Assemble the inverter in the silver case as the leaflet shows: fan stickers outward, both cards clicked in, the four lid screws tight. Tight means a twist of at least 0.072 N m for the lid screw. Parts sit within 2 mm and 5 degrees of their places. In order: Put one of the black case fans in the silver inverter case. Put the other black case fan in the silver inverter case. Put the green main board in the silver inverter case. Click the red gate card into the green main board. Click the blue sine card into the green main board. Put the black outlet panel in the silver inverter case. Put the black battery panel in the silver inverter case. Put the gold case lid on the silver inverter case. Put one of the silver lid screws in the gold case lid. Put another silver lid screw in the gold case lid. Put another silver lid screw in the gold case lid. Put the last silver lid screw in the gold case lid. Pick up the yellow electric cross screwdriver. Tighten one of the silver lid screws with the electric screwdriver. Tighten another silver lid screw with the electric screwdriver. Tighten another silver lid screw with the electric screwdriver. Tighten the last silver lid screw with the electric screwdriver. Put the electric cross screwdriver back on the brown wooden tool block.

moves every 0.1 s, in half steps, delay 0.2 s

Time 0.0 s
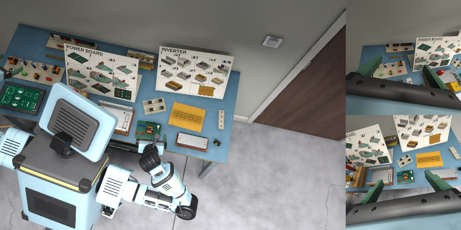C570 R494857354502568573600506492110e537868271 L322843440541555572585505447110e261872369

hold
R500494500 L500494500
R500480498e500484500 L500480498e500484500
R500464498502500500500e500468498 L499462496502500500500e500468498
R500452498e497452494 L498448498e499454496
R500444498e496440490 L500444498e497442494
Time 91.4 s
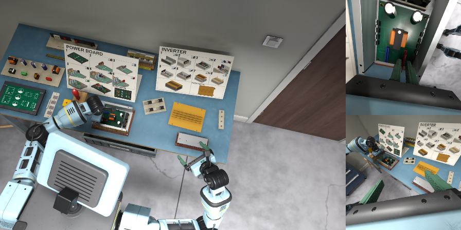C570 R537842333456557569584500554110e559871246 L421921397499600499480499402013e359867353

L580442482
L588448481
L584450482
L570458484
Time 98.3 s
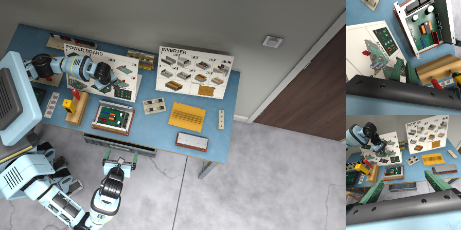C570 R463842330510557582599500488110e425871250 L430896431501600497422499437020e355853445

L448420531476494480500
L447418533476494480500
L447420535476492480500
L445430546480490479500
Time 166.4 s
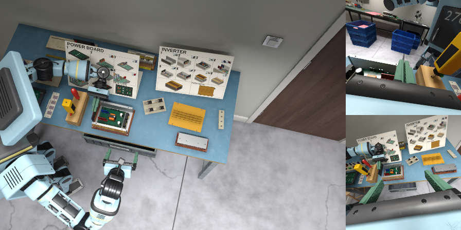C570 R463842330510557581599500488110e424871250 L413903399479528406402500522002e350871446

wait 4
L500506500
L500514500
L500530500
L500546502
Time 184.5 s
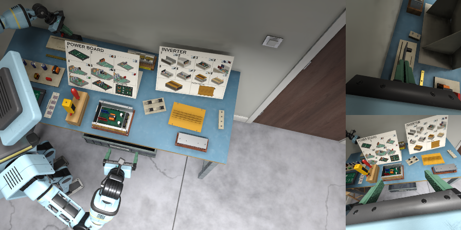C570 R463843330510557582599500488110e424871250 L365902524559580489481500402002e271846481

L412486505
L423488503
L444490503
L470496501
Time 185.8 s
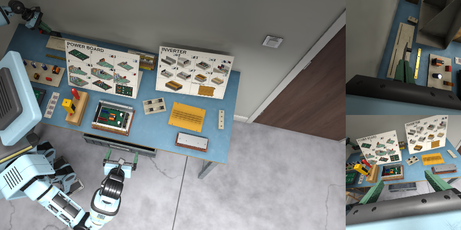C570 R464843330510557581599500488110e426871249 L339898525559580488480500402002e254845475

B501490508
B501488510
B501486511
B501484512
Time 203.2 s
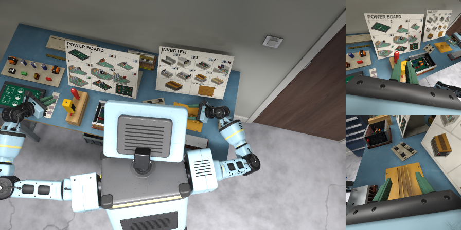C570 R544918406420557520525500597064e619888324 L372857399555557561574500433013e342841289

R500504500
R499526494e493514493
R498546488498502498500e489522486
R498550490
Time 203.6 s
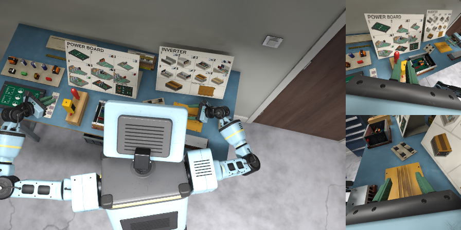C570 R544920406421557520525500597064e618889324 L372857399555557561574500433013e342841289

R499542496500500500500
R500532500
R500522500
hold
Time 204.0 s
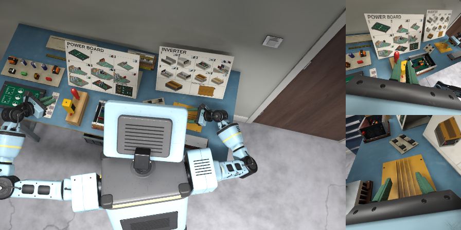C570 R544930405421558520525500597064e616893322 L372857399555557561574500433013e342841289

R500504500
hold
hold
R500500500500500500460
R500500500500500500460
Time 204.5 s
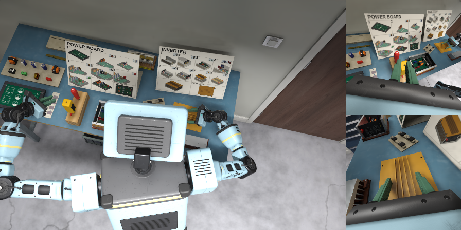C570 R544931405421558520525500597064e616893322 L372857399555557561574500433013e342841289

R500500500500500500460
R500500500500500500460
R500500500500500500490
R500500500500500500490
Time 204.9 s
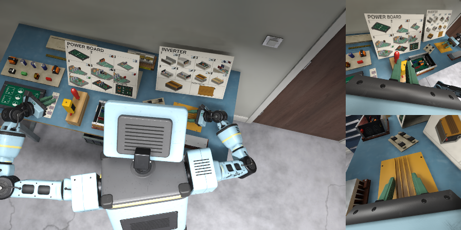C570 R544931405421558520525501597044e616893322 L372857399555557561574500433013e342841289

R500498500500500500490
R500486500
R498468500
R496440501
R491418497
R475404496
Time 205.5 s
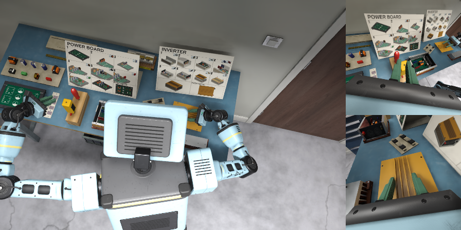C570 R544924405421558520526501597044e618890322 L372857399555557561574500433013e342841289

R460402493
R454402492
R450402490502498500500
R450402490
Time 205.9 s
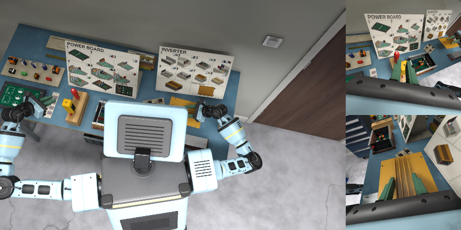C570 R536903403421558520526501597044e621883328 L372857399555557561574500433013e342841289

R450402492
R450402492
R443408489
R427426488500498502500e454508575
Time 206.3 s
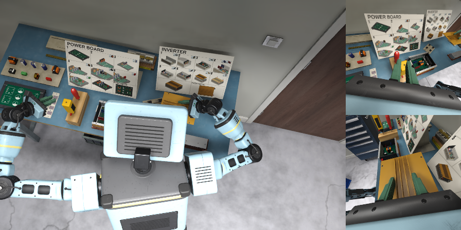C570 R525882401421558520525500597044e619879339 L372857399555557561574500433013e342841289

R412448484e438518579
R400472484
R395488481
R393496482
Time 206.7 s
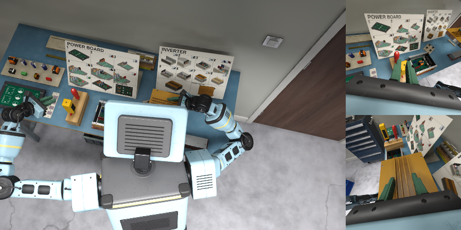C570 R507870398421558519524500597044e606881356 L372857399555557561574500433013e342841289

R393498482
R391500482500498502500
R393500482
R393498482
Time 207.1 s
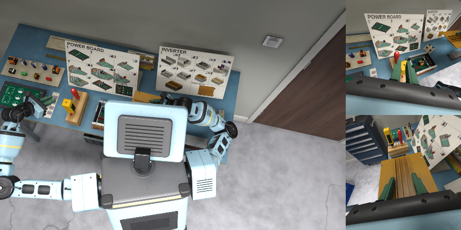C570 R483870394421558519523500597044e587885370 L372857399555557561574500433013e342841289

R393498482 L500500500
R393500482
R397506481
R412532484
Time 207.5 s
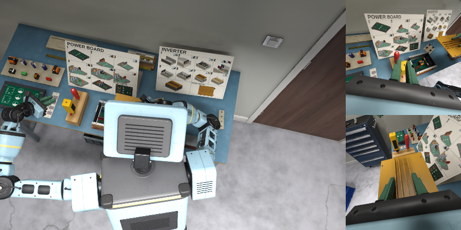C570 R460870389421558519523500597044e564885378 L372857399555557561574500433013e342841289

R433564489500498502500
R465590496
R490604500
R502610502
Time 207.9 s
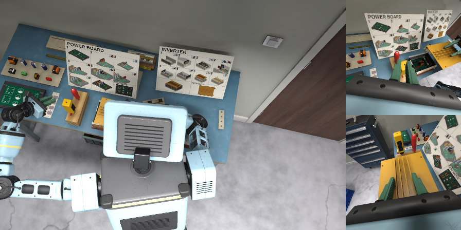C570 R444882386420557518522499598044e554892375 L372857399555557561574500433013e342841289

R504608501
R502588500
R502564500500498498500
R502534500
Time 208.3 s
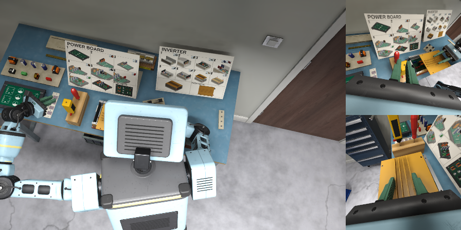C570 R444904386420557518522500598044e559902366 L372857399555557561574500433013e342841289

hold
hold
hold
hold
hold
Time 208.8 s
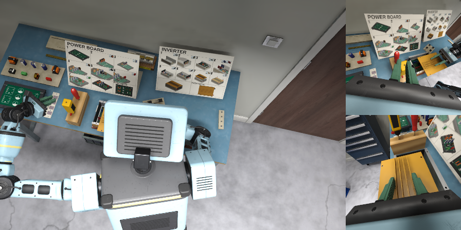C570 R445909386420558517521500598044e560903365 L372857399555557561574500433013e342841289

hold
Re505492507
R500498500500500502500e512476522
Re518462532
R500498500e516458534
Re514456532
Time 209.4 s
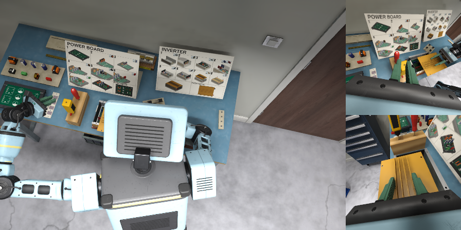C570 R445909386420557517521500598044e562898369 L372857399555557561574500433013e342841289

hold
R500498500e502488510
hold
hold
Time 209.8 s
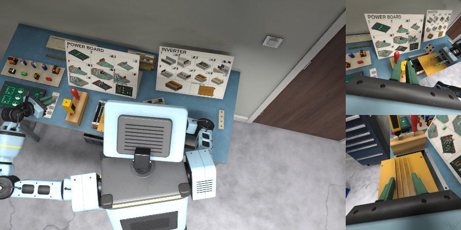C570 R445909386420557517521500598044e564893373 L372857399555557561574500433013e342841289

hold
R475504518
R452512539498502500500
R450516539498502498500
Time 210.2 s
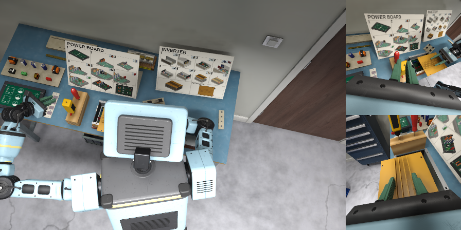C570 R443909388420557517521500598044e562892374 L373857399555557561574500433013e342842289

R462516529
R480508516
hold
hold
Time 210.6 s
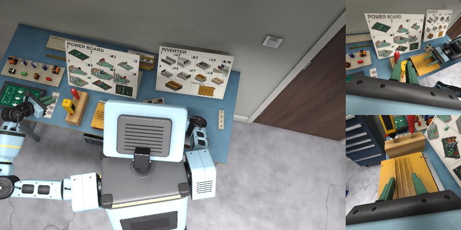C570 R434913395421558517522501598044e553892375 L372857399555557561574500433013e342842289

hold
hold
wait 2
R502500510
R503500518
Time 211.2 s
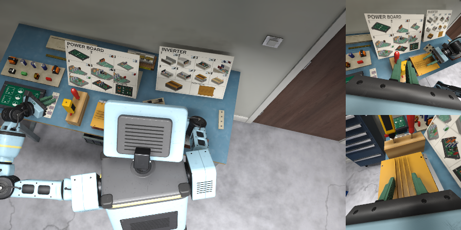C570 R434913394421558517522501598044e554892375 L372857399555557561574500433013e342842289

R504500522
R505500519
R504504511
R500508502
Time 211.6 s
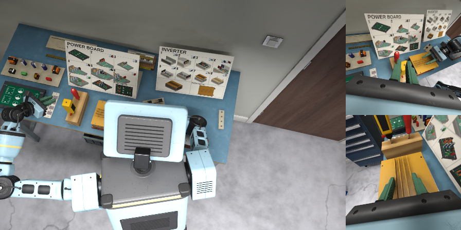C570 R435913399421558517522501598044e554890376 L372857399555557561574500433013e342842289

R500512498
R500510500
R500506500
hold
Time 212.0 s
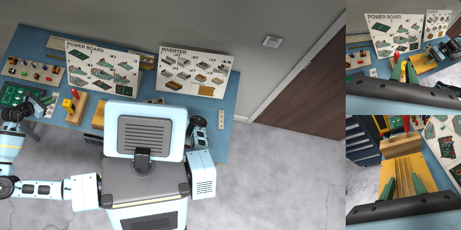C570 R435915399420558518522500598044e554891375 L372857399555557561574500433013e342842289

hold
R500504500500500498514
R500504500500500498509
hold
hold
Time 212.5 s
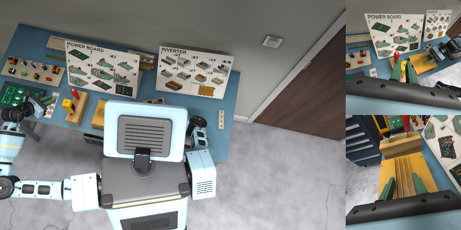C570 R435916399421558518522500598058e554891375 L372857399555557561574500433013e342842289

hold
hold
R500488500
R502474500
R512452500e513476514
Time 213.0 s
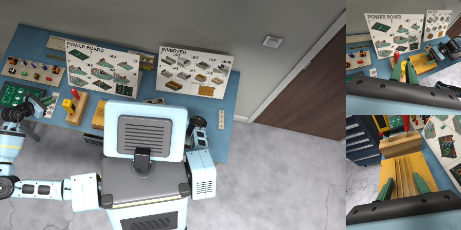C570 R435916399421559517522501598053e554891376 L372857399555557561574500433013e342842289

R528442497500504500467e527474514
R560458494500508500500
R590484491500510500500
R602498493500510500500
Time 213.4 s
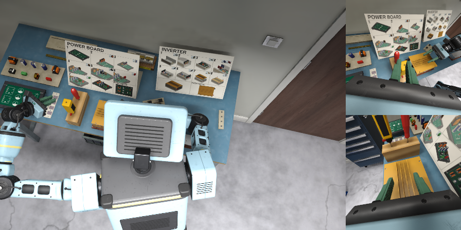C570 R439905399421558519524500597041e560887377 L372857399555557561574500433013e342841289

R602500491500510500500
R604500491500512500500e599494463
R604502491500512500500e601486459
R602502491500512500500e598482453
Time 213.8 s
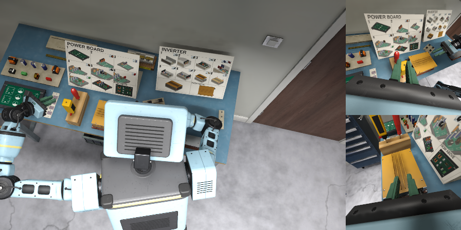C570 R462904397423558526532500595020e582887371 L372857399555557561574500433013e342841289

R604502491500512500500e597476447
R604500491500510500500e596466441
R602502491500510500500e593458436
R602500491502510500500e588448430
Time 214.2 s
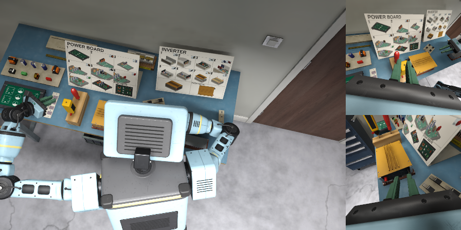C570 R485904395425558533540500591020e603882359 L372857399555557561574500433013e342842289

R602502489500510500500e581438427
R602500491500512500500e574428425
R604502491500512500500e568416422
R602500491500510500500
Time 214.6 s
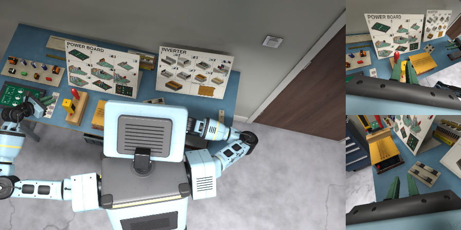C570 R507904393428558539548500588020e621868343 L372857399555557561574500433013e342841289

R602500491500510500500
R602500491500512500500
R604502489500512500500
R602502489500510500500
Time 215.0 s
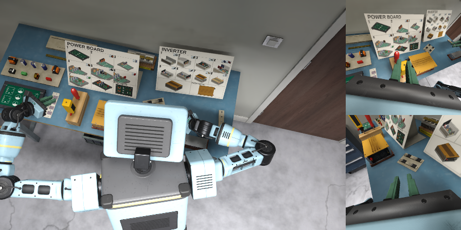C570 R530904391432558545555500583020e632847326 L372857399555557561574500433013e342842289

R602502489500510500500
R598502492500510500500
R590500493500510500500
R592500493500510500500
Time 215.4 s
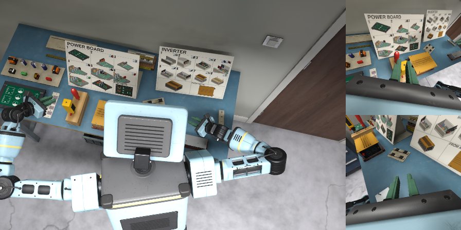C570 R553904389436557551563500578020e631824317 L372857399555557561574500433013e342842289

R598500492500510500500
R602502491500512500500
R606502490500512500500e485464496
R604504491500512500500e489478498
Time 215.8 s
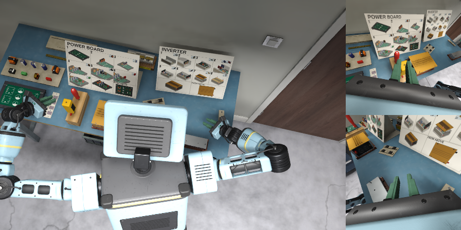C570 R574904387441558556569500573020e625808317 L372857399555557561574500433013e342842289

R602508491500512500500e494490501
R580534495500508500500
R552564497500506500500
R526576498
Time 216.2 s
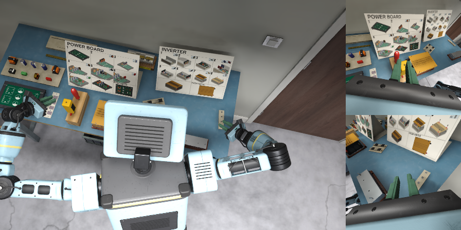C570 R597906385446557561575500566020e625806318 L372857399555557561574500433013e342841289

R508566499
R500540500
hold
R500502500
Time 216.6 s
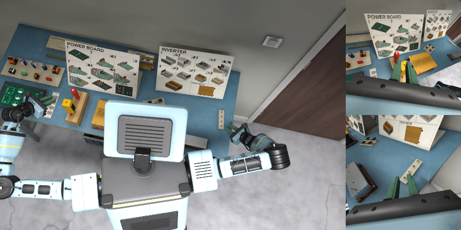C570 R601920384446557562576500565020e629819320 L373857399555557561574500433013e342842289

hold
hold
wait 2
R485510517
R473522531
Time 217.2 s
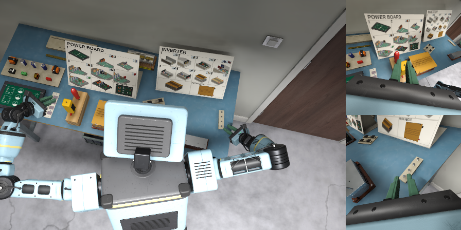C570 R601921384447558562576500565020e629819320 L372857399555557561574500433013e342842289

R473530531
R481530521
R491526510
R498520502
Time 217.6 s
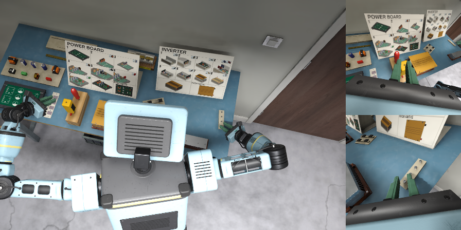C570 R596927390447558562576500565020e631827321 L372857399555557561574500433013e342842289

R500510500
hold
hold
R500500500500500500479
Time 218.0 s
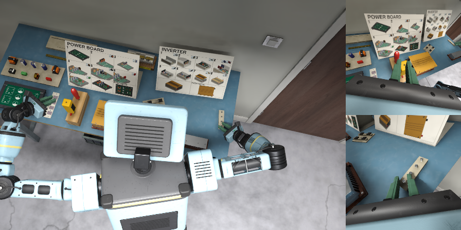C570 R596930391447558562576500565020e632830322 L372857399555557561574500433013e342842289

hold
hold
hold
hold
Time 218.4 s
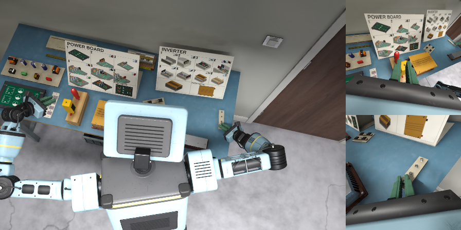C570 R596930391447557562576500565008e632830322 L372857399555557561574500433013e342842289

hold
R500498500
R500486500
R496472503
R479454510
R458442517
R436438527
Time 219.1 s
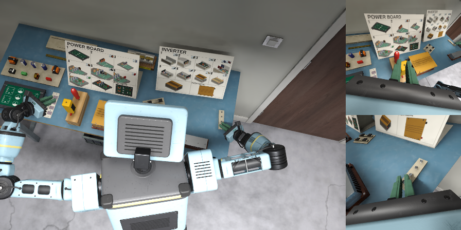C570 R595925391447558562576500565008e631825321 L372857399555557561574500433013e342842289

R423440535e500492486
R417442536
R415442537
R417444536
